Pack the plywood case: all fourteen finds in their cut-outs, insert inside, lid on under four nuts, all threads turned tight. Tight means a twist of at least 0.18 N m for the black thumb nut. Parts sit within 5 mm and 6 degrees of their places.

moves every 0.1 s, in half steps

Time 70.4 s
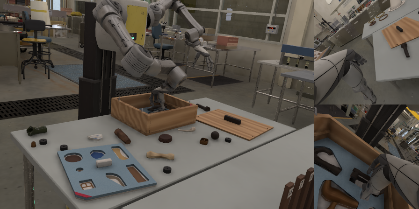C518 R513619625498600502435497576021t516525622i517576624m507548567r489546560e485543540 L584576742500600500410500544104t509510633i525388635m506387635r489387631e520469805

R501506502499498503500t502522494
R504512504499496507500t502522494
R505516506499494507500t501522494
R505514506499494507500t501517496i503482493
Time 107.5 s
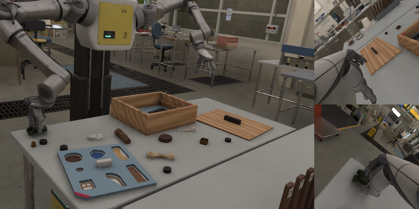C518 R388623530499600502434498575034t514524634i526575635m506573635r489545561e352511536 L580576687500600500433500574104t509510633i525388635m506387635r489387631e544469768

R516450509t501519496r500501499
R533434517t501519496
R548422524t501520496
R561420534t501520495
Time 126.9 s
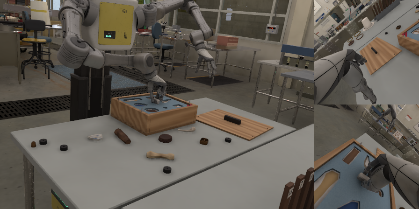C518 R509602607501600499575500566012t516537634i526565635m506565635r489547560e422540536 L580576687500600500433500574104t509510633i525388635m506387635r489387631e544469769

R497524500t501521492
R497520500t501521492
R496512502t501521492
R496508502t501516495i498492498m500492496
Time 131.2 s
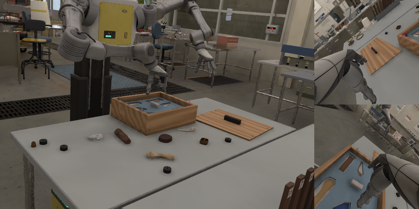C518 R509590607501600499575500566071t509491633i516611635m506547581r489543571e423533533 L580576687500600500433500574104t509510633i525388635m506387635r489387631e544469768

R515498489500508500500t500513503i500488503m500500497r500500498
R530498479501514499500t500501500i500501500m501500500r500500501
R545500468501520499500t500497499i500503499r500500501
R561500456501528499500m500500501
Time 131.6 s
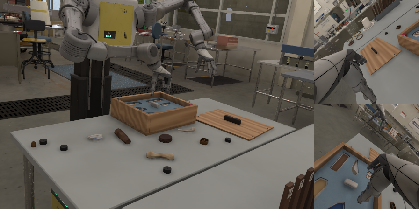C518 R514590603501600499580499560062t510498635i516605636m507547580r489543571e425534534 L580576687500600500433500574104t509510633i525388635m506387635r489387631e544469768

R577498448501536499500
R585498442500540497500
R586500440499540499500e542512522
R585510442500538497500e545514525
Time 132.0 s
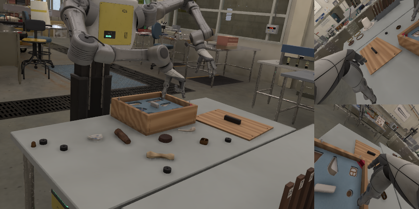C518 R531590592501600500592499538068t509493634i516608635m507547580r489543572e432536538 L580576687500600500433500574104t509510633i525388635m506387635r489387631e544469769

R579522445500536497500
R566542454500530497500
R549558463500524497500
R530564476497516497500
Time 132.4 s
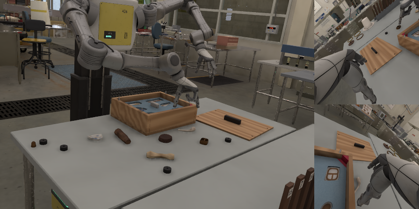C518 R548598581501600501599499514068t509493634i516609635m507547580r489543572e440542544 L580576687500600500433500574104t509510633i525388635m506387635r489387631e543469769

R515560486497510497500
R504546496
R500530500
hold
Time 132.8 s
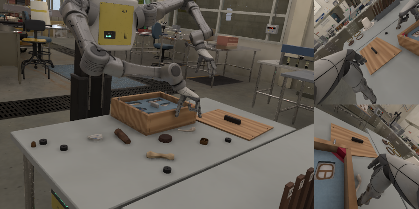C518 R551608579502600500600498509068t509493634i516609635m507547580r489543572e440549549 L580576687500600500433500574104t509510633i525388635m506387635r489387631e543469769

R497504500
hold
R497498500
hold
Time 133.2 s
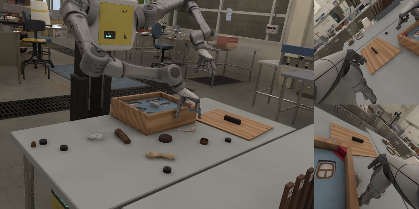C518 R551609579502600500600498510068t509493634i516609635m507547580r489543572e440549549 L580576687500600500433500574104t509510633i525388635m506387635r489387631e543469769

R500504500
R500512500
R499524501
R497532500
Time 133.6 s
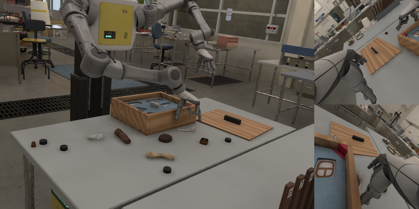C518 R551613579502600500600498510068t509493634i516609635m507547580r489543572e441551550 L580576687500600500433500574104t509510633i525388635m506387635r489387631e543469769

R497538500
R497538500
R497538500
R497536500
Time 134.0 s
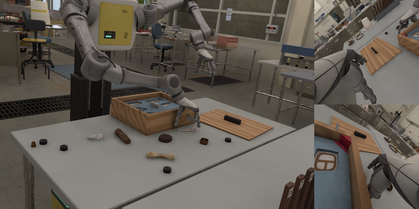C518 R551621579502600500600498510068t509493634i516609635m507547580r489543572e441555553 L580576687500600500433500574104t509510633i525388635m506387635r489387631e543469769

R496528502
R497518500
hold
R497502500
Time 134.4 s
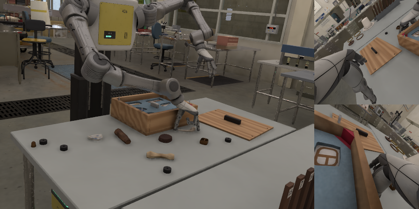C518 R551625579502600500600498510068t509493634i516609635m507547580r489543572e441557555 L580576687500600500433500574104t509510633i525388635m506387635r489387631e543469769

Re504494498
R497498500t501504500i500495500
Rt501505500i500494500
Rt501505500i500495500
Rt501505500i500495500
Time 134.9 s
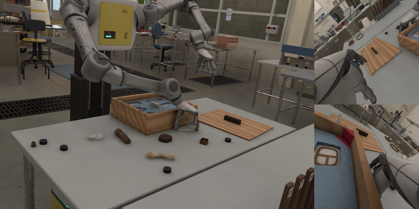C518 R551625579502600500600498510062t510497634i516603635m507547580r489543572e441556555 L580576687500600500433500574104t509510633i525388635m506387635r489387631e543469769

Rt501506500i500494500
Rt501506500
Rt500503500i500498500
Rt500507501i500494501m500500499r500500499
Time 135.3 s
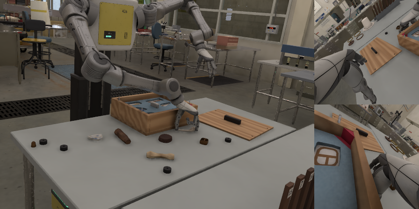C518 R551625579502600500600498510056t511501633i516599635m507547580r489543571e441556555 L580576687500600500433500574104t509510633i525388635m506387635r489387631e543469769

Rt500511501i500489501m500500496r500500497
Rt500513501i500487501
R499498499t500514501m500500497r500500497
R503498494t500514500m500500497r500500497
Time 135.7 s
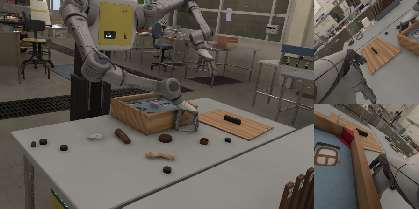C518 R551625579502600500600498509054t511502634i516598636m507547576r489544568e441556555 L580576687500600500433500574104t509510633i525388635m506387635r489387631e543469769

R507498493t500514500m500500497r500500497
R507498493t500513500i501488500m500500497r500500497
R504498496500498497500t500506500i501494500m500500499r500500499
Rt500499500i500499500m500500502r500500502
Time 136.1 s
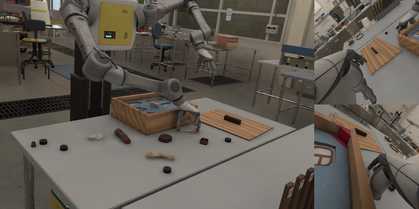C518 R553625577503600500599497510055t511501633i517598635m507547573r489544565e442555555 L580576687500600500433500574104t509510633i525388635m506387635r489387631e543469769

Ri500501500
hold
Rt500500501i500501500
Rt500499500i500501500
Rt499495500i499506500
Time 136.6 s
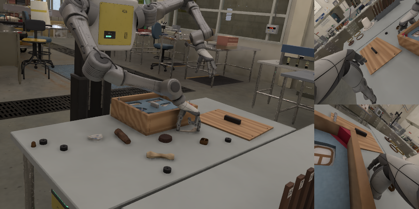C518 R553625577503600500599497510058t510500634i516600635m507547575r489544567e442555555 L580576687500600500433500574104t509510633i525388635m506387635r489387631e543469769

Rt499492499i500509500m500500502r500500502
Rt499494500m500500504r500500503
Rt500498500r500500503
Rm500500503
Rr500500501
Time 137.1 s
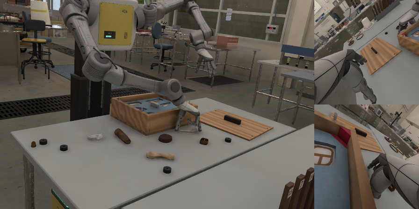C518 R553625577503600500599497510068t509493633i516609635m507547580r489543571e442555555 L580576687500600500433500574104t509510633i525388635m506387635r489387631e543469769

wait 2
Lm500501500
Li497500500m499516499r500509501
Li494500500m498543486r499540495
Li493500500m500558462r500566467
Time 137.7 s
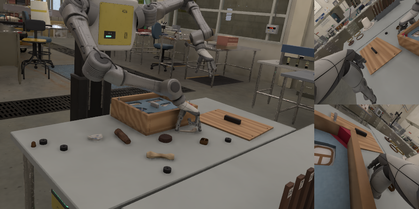C518 R553625577503600500599497510068t509493633i516609635m507547580r489543571e442555555 L580576687500600500433500574096t509510633i522388635m505408633r488402632e543469769

Li495500500m501545450r500555446
Li497500500m502521462r502526452
Lm501505482r501505475
Lm500501494r501500491
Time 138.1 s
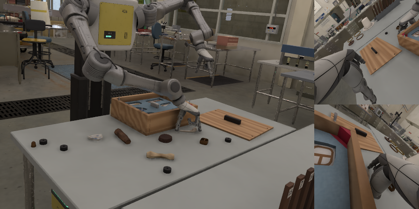C518 R553625577503600500599497510068t509493633i516609635m507547580r489543571e442555555 L580576687500600500433500574073t509510633i516389635m507453582r489457576e543469769

Lm500500498r500500495
R497492500 L497498494t501495501i500503501
R497484500 L497500489t502491501i500507501
R497470500 L497502476t502489500i500509500
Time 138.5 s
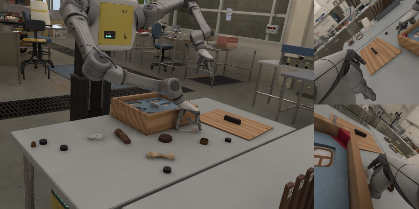C518 R553623577503600500599497510068t509493633i516609635m507547580r489543571e442555554 L580576685500600500433500574063t510503634i516395636m506453580r489457572e544469768

R497452500 L495504458500498500500t502490500i500510500
R497430497t501504500i500496500 L492504437t502490499i500509499
R493412496t501508500i500492500 L490506418500498497500t502490496i500510496
R481400491t502510500i500490500 L484508405500496497500t503490492i500511492
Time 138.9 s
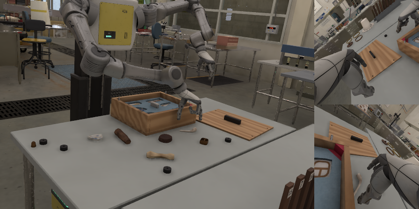C518 R552608577504600500599497510059t510499634i516602635m507547580r489543571e441549549 L579578671500600500432500573042t512489632i517409633m506453580r489457572e554473760

R467396486501502501500t502510500i500490499e482440454 L477508394t503490490i500510490
R452400478t502510497i500490496 L472508391499496499500t502491492i500509492
R441406473501502501500t503510493i500490492 L469510391t500496500i500502500r500500499
R429418468499504501500t503510490i500490490 L466510394499496499500t500489500i501511499m500500497r500500497e562532383
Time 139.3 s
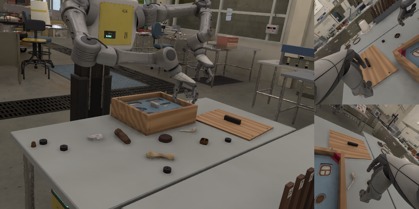C518 R542588572503600500600497508038t513513629i517588629m507547580r489543571e433538539 L574580648500600499430501571028t514480624i517418626m506453580r489457571e570479740

R417430463t502510491i500491492 L465510396t499503500i500501498m501500500r501500500
R410444459501504501500t502510495i500491496 L466510397500498497500t500502497i500500497m500500501r500500501
R403458455503504503500t502508498i501491499 L469510397500496497500t500503498i500497499
R400472453500504503500i501496500 L472510394t501498499
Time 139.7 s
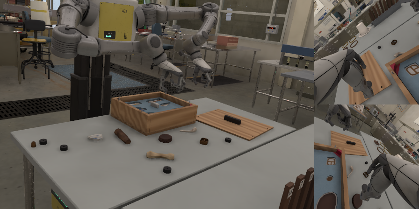C518 R526578564503600500600497506023t515523622i517577624m507547580r489543571e416530531 L568583629501600499428501570027t515480622i517420623m507453580r489457571e579486715

R397484450500504503500t500503500i500497500e398464476 L475510394499496499500t500491499i501511497m500500498r500500498
R394494450501504501500t499498502i500499500 L473510395t500499500i500501500m500500499r500499500
R394498450501504501500t499496502i501495499m500500499r500500499 L473510395499498499500t500501500i500498501m500500501r500500501
R393500452500504503500t500501500i500499500m500499500r500500501 L476512395499496499500m500500501r500500501e493528389
